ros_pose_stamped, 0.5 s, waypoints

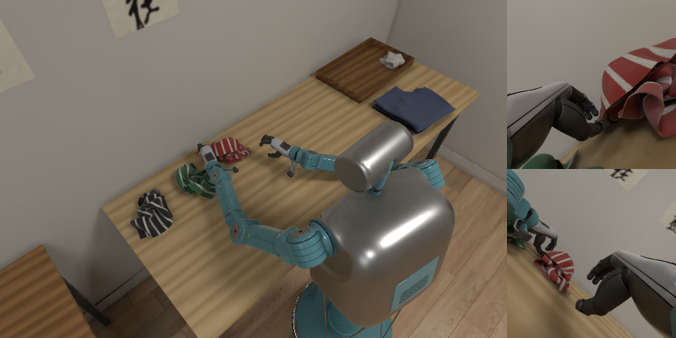R 662 22 70, 66 24 -71, 67 25 70, 44, tips 15 17 125, 21 76 125, 4 77 125. L 818 256 29, 70 -2 -71, -71 2 -70, 14, tips 16 -33 123, 21 -61 125, 4 -65 124. Base. Camera -212 591 1223, 54 -31 -78, -52 -86 -2
right_pose: {position: {x: 0.6618, y: 0.0222, z: 0.0702}, orientation: {x: 0.529, y: 0.758, z: 0.311, w: 0.218}}
right_gripper: {position: 0.0442}
right_thumb: {thumb_x: 0.0153, thumb_y: 0.0171, thumb_z: 0.1247}
right_index: {index_x: 0.0207, index_y: 0.0761, index_z: 0.1253}
right_middle: {middle_x: 0.0040, middle_y: 0.0765, middle_z: 0.1251}
left_pose: {position: {x: 0.8179, y: 0.2560, z: 0.0288}, orientation: {x: -0.646, y: 0.663, z: -0.271, w: 0.264}}
left_gripper: {position: 0.0144}
left_thumb: {thumb_x: 0.0157, thumb_y: -0.0334, thumb_z: 0.1234}
left_index: {index_x: 0.0210, index_y: -0.0612, index_z: 0.1247}
left_middle: {middle_x: 0.0040, middle_y: -0.0646, middle_z: 0.1245}
base: {forward: 0.0000, left: 0.0000, turn_left: 0.000}

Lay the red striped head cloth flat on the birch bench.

right_pose: {position: {x: 0.6614, y: 0.0227, z: 0.0703}, orientation: {x: 0.529, y: 0.758, z: 0.311, w: 0.218}}
right_gripper: {position: 0.0440}
right_thumb: {thumb_x: 0.0155, thumb_y: 0.0170, thumb_z: 0.1247}
right_index: {index_x: 0.0207, index_y: 0.0762, index_z: 0.1253}
right_middle: {middle_x: 0.0040, middle_y: 0.0774, middle_z: 0.1252}
left_pose: {position: {x: 0.8130, y: 0.2562, z: 0.0262}, orientation: {x: -0.646, y: 0.663, z: -0.271, w: 0.264}}
left_gripper: {position: 0.0046}
left_thumb: {thumb_x: 0.0158, thumb_y: -0.0396, thumb_z: 0.1230}
left_index: {index_x: 0.0210, index_y: -0.0548, index_z: 0.1243}
left_middle: {middle_x: 0.0040, middle_y: -0.0584, middle_z: 0.1254}
base: {forward: 0.0000, left: 0.0004, turn_left: 0.000}
